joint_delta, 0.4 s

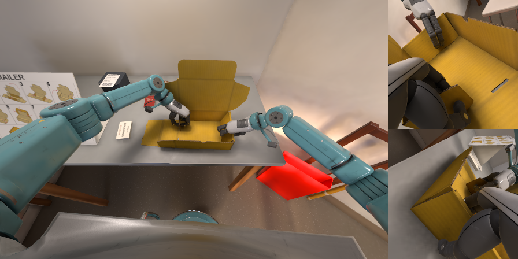R joints 44 39 -50 95 76 -56 -62, 496 -131 30, 28 7 -96, 0 100 7, 37, tips 16 28 123, 21 80 125, 4 80 124. L joints 73 19 -80 51 109 -68 -71, 534 92 22, -13 0 -99, 5 100 0, 0, tips 23 -33 107, 20 -47 106, 6 -46 63. Torso joints 290. Base. Head 4 55. Camera 146 5 554, 57 4 -82, 7 -100 0

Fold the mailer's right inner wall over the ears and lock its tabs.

R505490497492494502494471t501517495i499486499m500494499 L496491501478505492485500t496489492i503514489m500501500
